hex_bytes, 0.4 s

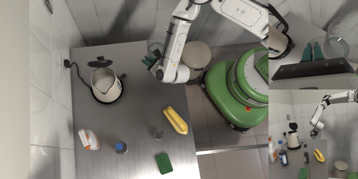R 40 1131 444, -56 64 52, 63 -7 77, 12. Camera 1249, -1 97 26, 100 1 0

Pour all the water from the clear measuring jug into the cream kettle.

86080A7B4800800800FF9
